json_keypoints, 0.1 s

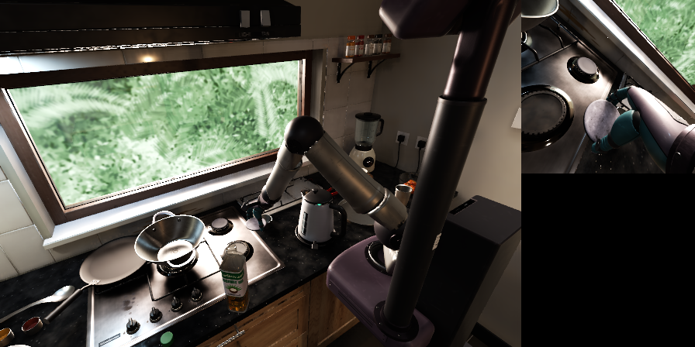R 578 165 89, 2 0 -100, 100 3 2, 87, tips 14 -5 125, 24 97 126, 6 97 125, -10 43 56, -22 42 51. Base. Camera -226 557 790, 78 -42 -46, -50 -87 -5
{"arm": {"points": [575.5, 165.1, 209.1, 524.4, 163.0, 88.0, 631.5, 166.2, 90.2], "thumb": [14.5, -5.1, 124.8], "index": [23.8, 97.2, 126.0], "middle": [6.0, 96.9, 125.5], "ring": [-10.0, 43.3, 55.7], "little": [-21.6, 41.5, 51.0]}, "base": [0.0, 0.0, 0.000]}

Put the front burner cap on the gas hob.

{"arm": {"points": [566.7, 206.2, 204.4, 523.6, 195.7, 83.7, 613.6, 217.6, 85.2], "thumb": [14.6, 13.8, 127.0], "index": [22.9, 87.6, 126.7], "middle": [6.4, 88.7, 125.3], "ring": [-10.2, 43.7, 55.5], "little": [-21.1, 41.5, 51.0]}, "base": [0.1, 0.1, 0.000]}
